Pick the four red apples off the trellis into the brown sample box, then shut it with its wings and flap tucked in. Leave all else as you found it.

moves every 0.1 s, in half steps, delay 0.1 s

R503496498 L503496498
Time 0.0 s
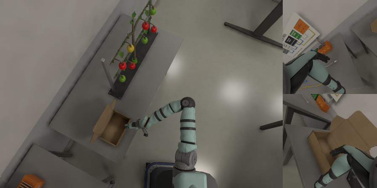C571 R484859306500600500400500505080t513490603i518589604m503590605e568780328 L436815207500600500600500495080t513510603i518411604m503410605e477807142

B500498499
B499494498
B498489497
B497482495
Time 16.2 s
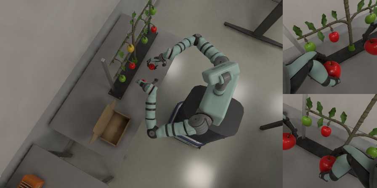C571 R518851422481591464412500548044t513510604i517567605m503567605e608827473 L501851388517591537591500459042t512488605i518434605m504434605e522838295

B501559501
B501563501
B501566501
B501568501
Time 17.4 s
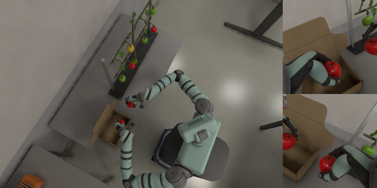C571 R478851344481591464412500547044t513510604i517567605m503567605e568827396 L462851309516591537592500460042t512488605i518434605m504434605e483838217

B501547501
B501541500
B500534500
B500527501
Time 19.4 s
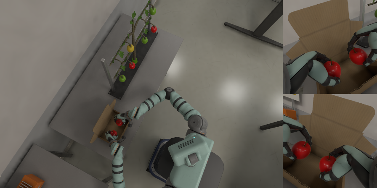C571 R458863314480589459410500544044t512510604i517567605m504567605e550837362 L449863297521589541590499456042t513488605i518434605m504434605e473846197

R491584491t502519497 L504582517503502500500
R499578496 L503580505
R503562498 L502564499
R502544499 L502546496
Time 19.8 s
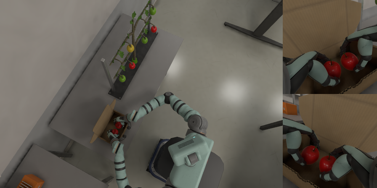C571 R456881312480588458410500544044t513510604i517567605m504567605e551846358 L450880299521588542590500455042t513488605i518434605m504434605e478854198

R503526500 L503528498
R503512500t501514499i500491499m500494499 L502514499t500486498i500509499m500505499
R502504499t500505500i500497500m500498500 Lt500495500i500503500m500502500
Rt499500500i500501500m500501500 Lt500501500i500499500m500499500
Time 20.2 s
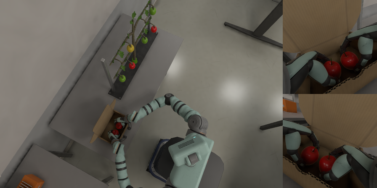C571 R456884313479588458410500544045t514509604i518567605m504567605e552848357 L450884299521588542590500456042t513489605i518434605m503434605e480856198

Rt499499500m500502500 Lt500501500i500499500m500499500
Rt499498500i500502500m500503500 Lt500502500i500498500m500498500
Rt500497500i500503500m500503500 Lt500502500i500497500m500497500
Rt500495500i500506500m500506500 Lt500505500i500494500m500494500
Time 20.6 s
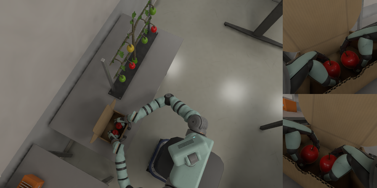C571 R456885312480588458410500544049t513508604i518568605m504569605e552848357 L450885299521588542590500456046t513491605i518432605m503432605e480856198

Rt500494500i500508500m500507500 Lt500508500i500492500m500491500
Rm500506500 Lm500493500
Li500496500
hold
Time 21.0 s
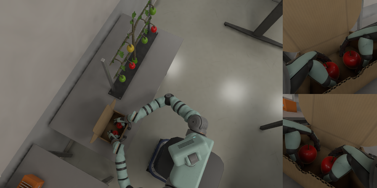C571 R456885312480588458410500544062t513502605i518576605m504576605e552848357 L450885299521588542590500456061t513498605i518424605m503424605e480856198

hold
hold
hold
hold
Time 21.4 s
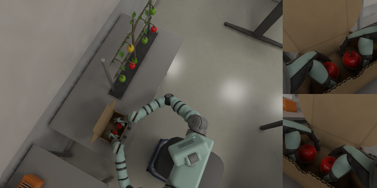C571 R456885312480588458410500544063t513501605i518577605m503577605e552848357 L450884299521588542590500456063t513499605i518423605m503423605e480856198

R499498498
hold
hold
hold
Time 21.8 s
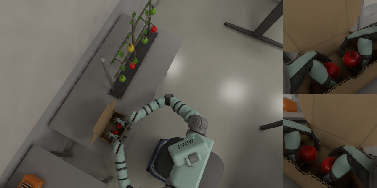C571 R456885312480588458410500544063t513501605i518577605m503577605e552848356 L450885299521588542590500456063t513499605i518423605m503423605e480856198

R502488499 L502488499
R502474499 L502476499
R502454499 L502454499
R503434500498502501500t500497500i500503500m500503500 L500432497501498502500t500503500i500496500m500496500
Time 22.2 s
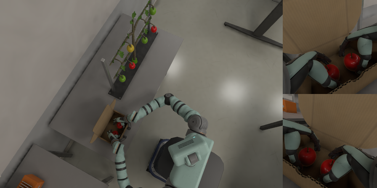C571 R456880312479588458410500544063t513501605i518577605m504577605e551846357 L450879299521588542590500456063t513499605i518423605m503423605e478854198

R509416509500506503500t500496500i500505500m500505500e495460521 L499416488504494502500t500504500m500495500
R514406517500512507500m500504500e501458526 L494408477507488503500m500496500
R525410536499522513500 L487412458510476508500
R537418552498534518500 L479418439515464511500i500499500
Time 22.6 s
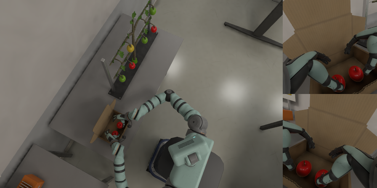C571 R458863316472587459414496551071t513497604i518581605m503581605e551840361 L448863295515587547593504463071t513503605i518419605m503419605e475850196

R542424563498540521500 L475424429518458512500
R545426568499544523500 L475426425519454513500
R545430568498546526500 L473430423519454513500e506500467
R544430570498546526500 L472430425521454512500e505500472
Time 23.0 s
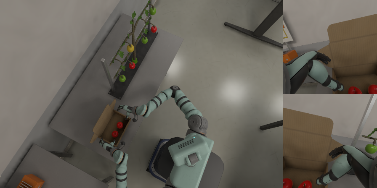C571 R467845333444578473439483577072t513497604i518582605m503582605e563837369 L441844278486578560599517500072t513503605i518418605m503418605e476849185

R544430570497546524500 L472428425522454514500e504504485
R544430570497546524500 L472430425520452515500e504506495
R541434566499546523500 L472432429519454513500
R537436560500542522500e497526485 L476436434516458513500
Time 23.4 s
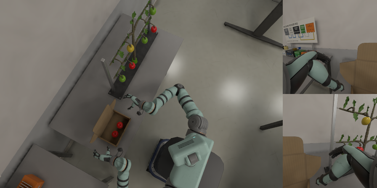C571 R476829349425566494472477593072t513497604i518582605m503582605e569836372 L433828262457566562590524537072t513503605i518418605m503418605e477850183

R528452544500532517500e487544475 L482452449512468511500
R518470529500522510500e484540474 L488470469509478506500
R509486516501512504500e489524484 L494484485
L499494496501496502500
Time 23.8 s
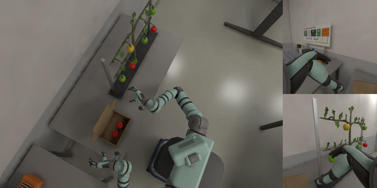C571 R480822356420559507490475596072t513497604i518582605m503582605e567843368 L430821254444559558581525553072t513503605i518418605m503418605e477851185

hold
hold
hold
B500497500
B500491500
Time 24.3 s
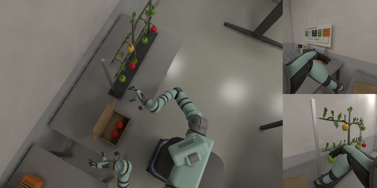C571 R480822356419559508491475596072t513497604i518582605m503582605e567844368 L430821254443559558581525554072t513503605i518418605m503418605e477851185

B500484500
B500477500
R506498505 B500470500
B500464500
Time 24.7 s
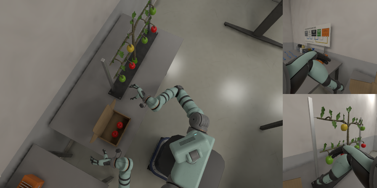C571 R483822364420559508491475596072t513497604i518582605m503582605e571844377 L433821261444559558581525554072t513503605i518418605m503418605e482851194

B500458500
B500453499
B500449499
B500444500
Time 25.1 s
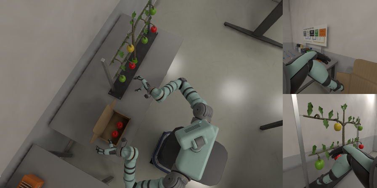C571 R492822381420559508491475596072t513497604i518582605m503582605e580844395 L441821279444559558581525553072t513503605i518418605m503418605e490851213

B500440500
B499436499
B499434499
B500431500
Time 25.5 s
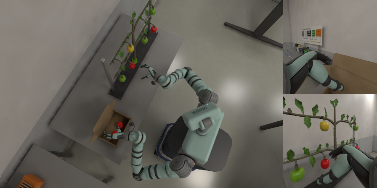C571 R504822406420559508491475596072t513497604i518582605m503582605e593844420 L453822303444559558581525553072t513503605i518418605m503418605e503851238

B500430500
B500429499
B500429499
B500430500
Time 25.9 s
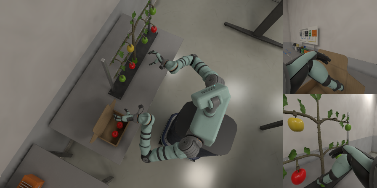C571 R518822435420559508492475596072t513497604i518582605m503582605e607844449 L467821332444559558581525553072t513503605i518418605m503418605e516851267

B500431500
B500433499
B499435499
B499438500
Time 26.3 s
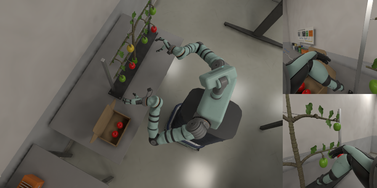C571 R532822462420559508492475596072t513497604i518582605m503582605e620844476 L481821360444559558581525553072t513503605i518418605m503418605e530851294

B500442500
B500446500
B500450500
B500455499
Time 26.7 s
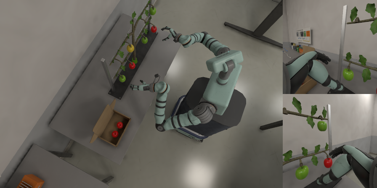C571 R543822485420559508492475597072t513497604i518582605m503582605e631844498 L492821383444559558581525553072t513503605i518418605m503418605e541851316

B500461499
L501496494500500500500 B500467500
B500474500
B500480500
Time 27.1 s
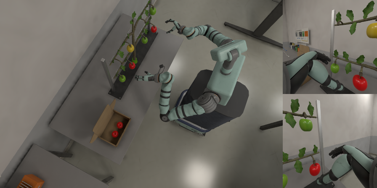C571 R550822499419559508492475597072t513497604i518582605m503582605e636844509 L499821397444559558581525553072t513503605i518418605m503418605e546851327

B500486500
B500493500
hold
hold
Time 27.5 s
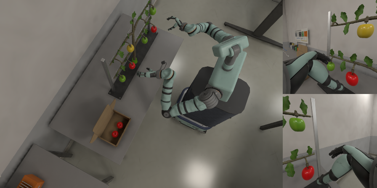C571 R553822505419559508492475597072t513497604i518582605m503582605e639844514 L502821403444559558581525553072t513503605i518418605m503418605e549851333

hold
hold
hold
R491504501500502500500e488514486 L496506512500496500500
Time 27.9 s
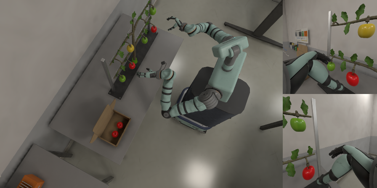C571 R553822504420559508492475596072t513497604i518582605m503582605e639844515 L502821402444559558581525553072t513503605i518418605m503418605e549851333

R477514499500506500500e477526474 L486516525500490500500
R458528500500510500500e467520474 L471532539500484500500
R441540502500512500500e459522465 L461544552500480500500e502512559
R435544504501514502500e454524459 L456548555500484500500e504512558
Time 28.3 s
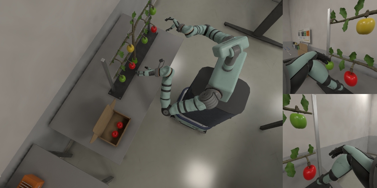C571 R545827505420559513497475597072t513497604i518582605m503582605e632849508 L496827409439559553576525560072t513503605i518418605m503418605e549852342

R435544504501514502500e456510465 L457546550501490502500
R442540504501512502500e463502472 L461538535
R452532504501508502500e471506472 L467528526
R462526505e479504480 L470524521
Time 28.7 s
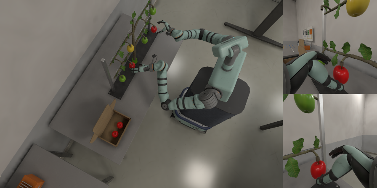C571 R533836506422559520506475597072t513497604i518582605m503582605e626851502 L487836418435559548572525565072t513503605i518418605m503418605e548852348

R470520506 L475520517
R480514507 L485514513
R488508504 L491506509
L497500502
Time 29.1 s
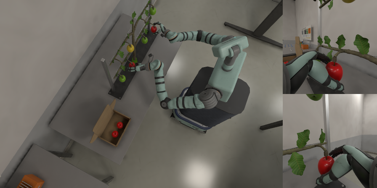C571 R525842508422559521507475596072t513497604i518582605m503582605e622851499 L481842422435559549572525565072t513503605i518418605m503418605e547849350

hold
R502496499
Rt500503500i500498500m500498500 Lt500498500i500502500m500503500
Rt500505500i500495500m500495500 Lt500496500i500505500m500505500
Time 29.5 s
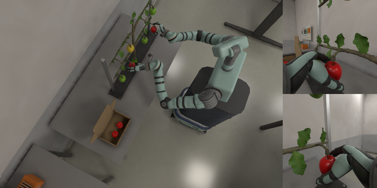C571 R524842508422559521507475596072t513497604i518582605m503582605e622851499 L481842423435559549572525565072t513503605i518418605m503418605e547849350

Rt500505500 Lt500496500m500505500
Rt500505500i500496500m500495500 Lt500496500i500504500m500505500
Rt500505500i500496500m500495500 Lt499496500i500504500m500505500
Rt500505500i500495500m500495500 Lt499496500i500505500m500505500
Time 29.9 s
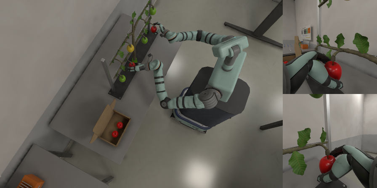C571 R524842508422559521507475596060t513503605i518576605m504576605e622851499 L481842423435559549572525565061t513498605i518424605m503424605e547849350

Rt500504500i500496500m500495500 Lt500496500i500504500m500505500
Rt500504500i500495500m500495500 Lt500497500i500505500m500505500
Rt500504500i500495500m500495500 Lt500497500i500505500m500505500
Rt500504500i500495500m500495500 Lt500496500i500505500m500505500
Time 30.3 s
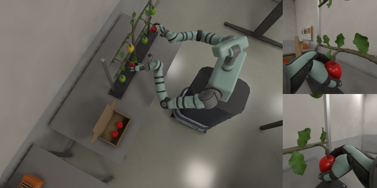C571 R524842508422559521507475596049t513508605i518570605m504570605e622851499 L481842423435559549572525565051t513494605i518430605m503431605e547849350

Rt500499500i500495500m500495500 Lt500501500i500505500m500505500
Rt500504500i500498500m500499500 Li499500500m500505500
Rt500512499i500494499m500497499 Lt500494500i500503500m500501500
Rt501519498i499490499m500495499 Lt501486499i500508499m500503499
Rt501518497m500494498 Lt501481498i500512498m500505498
Rt501519497i499487498m500492498 Lm500506498
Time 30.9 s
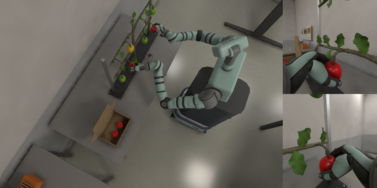C571 R524842508422559521507475597045t513510605i518568605m503568605e622851499 L481842423435559549572525565046t513492605i518433605m503434605e547849350

Lt501481498i499513498m500508499
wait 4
L504496499
hold
hold
R504500499 L504500499
R506506498 L504506499
R511514495 L512514496e511518502
R520518491 L523516491e522532500
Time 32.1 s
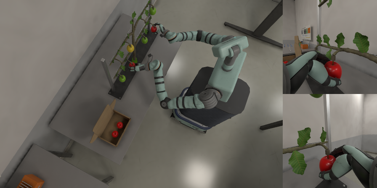C571 R525844508422559521507475596044t513510605i518567605m503567605e623852499 L481843423435559549572525565045t513492605i518434605m503435606e548851350

R540518480e525536487 L541516481
R556514468499496498500e535546480 L557514473497502500500
R553510461500488493500e536534492 L564512480492512496500
R541506457501478487500e532512507 L560506492490524492500
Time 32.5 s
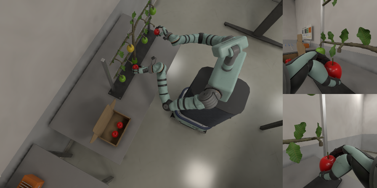C571 R534848502422560519504475597044t513510605i517567605m503567605e630860497 L491847419437560549573525563045t513492605i518434605m503435606e554859345

R524502454501466480500e522494521 L551502506485534489500
R508500453500458476500e511480529 L543500519480542485500
R501498453502454474500e505472531 L540500526480546485500
R500498451502452474500t499519497e499466530 L538498527480548485500
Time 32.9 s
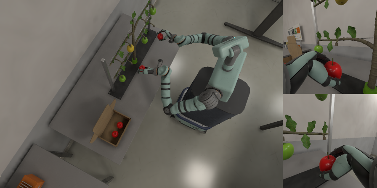C571 R538849492430571499475476594044t513510605i517567605m503567605e634857502 L502849421457571556589525538045t513492605i518434605m503435606e552856338

R500496451501450473500 L540496526479550483500
R500496451501450473500 L541496527479550483500
R499496450501452473500 L541498527479548483500
R499496450501452473500 L538498527479548483500
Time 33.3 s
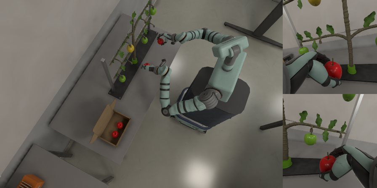C571 R538850480449583478439483577044t512510604i517567605m503567605e632850507 L512850427486583554599517500045t513492605i518434605m503435606e547849336

R498496452500454476500 L538496527480548485500
R499496457500458476500 L534496525481544487500
R500496466499466481500 L527496518485532489500
R500496476499478488500 L518496512491520491500
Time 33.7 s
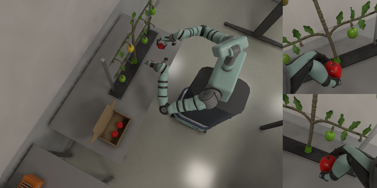C571 R538851471472590467417495556044t512510604i517567605m503567605e628845508 L519850432509590542595505469045t513492605i518434605m503435606e544844339

R501494487499490496500 L512496506497512495500
L506496501
Rt502519497 L502496499500500500500
hold
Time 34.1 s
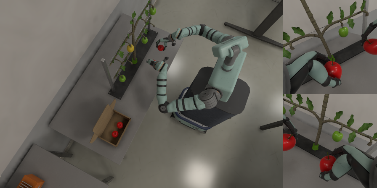C571 R539851468481591464412500547044t512510604i517567605m503567605e625843508 L522850434517591537591500459045t513492605i518434605m503435606e543842340

hold
B500503500
R502498499 B500509500
Lt500481497m501507498 B500517500
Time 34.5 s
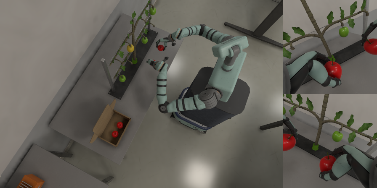C571 R538851467480591464412500547044t512510605i517567605m503567605e625843507 L522850433517592537591500459045t513492605i518434605m503435606e542842339

B500524500
B500530500
B500536500
B500541500
